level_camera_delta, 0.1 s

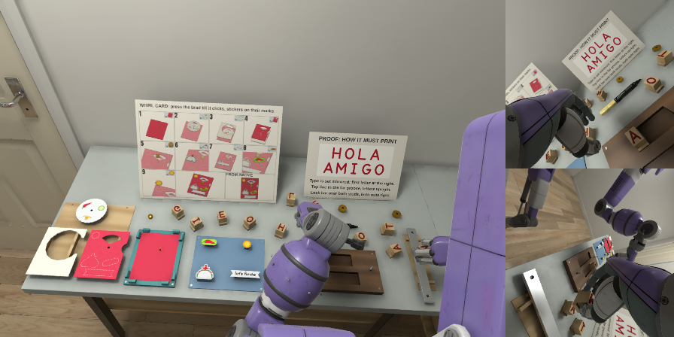R 469 778 437, -11 84 53, -98 1 -22, 21, tips 16 28 124, 24 64 125, 6 64 125, -10 43 56. L 176 794 497, -13 99 6, -9 4 -99, 36, tips 15 -22 124, 24 -73 126, 7 -72 125, -10 -40 66. Base. Camera 894, 3 74 67, 100 -5 0

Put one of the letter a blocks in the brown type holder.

R457503493499460501485t501514496i499492498m500492497r500500500 L451487530501508465501t500500500i500500500r500500499 B500500500
